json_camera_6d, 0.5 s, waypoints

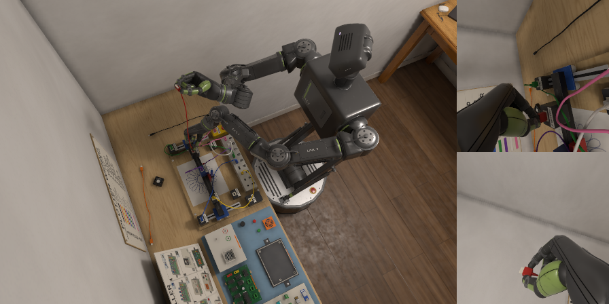R -148 -200 980, -68 36 -64, -64 -72 27, 5, tips 16 31 124, 16 59 125, 6 44 68, -10 42 60, -22 40 54. L -158 -20 1405, -16 88 44, 92 30 -26, 0, tips 14 -41 125, 17 -50 125, 6 -45 63, -10 -43 56, -22 -42 51. Base. Camera 1424, 3 -38 -92
{"right": {"position": [-0.148, -0.200, 0.980], "rotation": [0.360, -0.590, -0.723, -0.637, -0.722, 0.272], "gripper": 0.005, "thumb": [0.016, 0.031, 0.124], "index": [0.016, 0.059, 0.125], "middle": [0.006, 0.044, 0.068], "ring": [-0.010, 0.042, 0.060], "little": [-0.022, 0.040, 0.054]}, "left": {"position": [-0.158, -0.020, 1.405], "rotation": [0.365, -0.360, 0.859, 0.917, 0.301, -0.263], "gripper": 0.000, "thumb": [0.014, -0.041, 0.125], "index": [0.017, -0.050, 0.125], "middle": [0.006, -0.045, 0.063], "ring": [-0.010, -0.043, 0.056], "little": [-0.022, -0.042, 0.051]}, "base": [0.000, 0.000, 0.000]}

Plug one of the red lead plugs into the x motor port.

{"right": {"position": [-0.149, -0.200, 0.980], "rotation": [0.360, -0.588, -0.724, -0.633, -0.724, 0.274], "gripper": 0.000, "thumb": [0.017, 0.039, 0.122], "index": [0.017, 0.054, 0.124], "middle": [0.006, 0.044, 0.067], "ring": [-0.010, 0.041, 0.059], "little": [-0.022, 0.041, 0.053]}, "left": {"position": [-0.157, -0.018, 1.408], "rotation": [0.372, -0.362, 0.855, 0.915, 0.299, -0.272], "gripper": 0.000, "thumb": [0.016, -0.050, 0.122], "index": [0.018, -0.043, 0.122], "middle": [0.006, -0.044, 0.065], "ring": [-0.010, -0.042, 0.058], "little": [-0.022, -0.041, 0.052]}, "base": [0.000, 0.000, 0.000]}
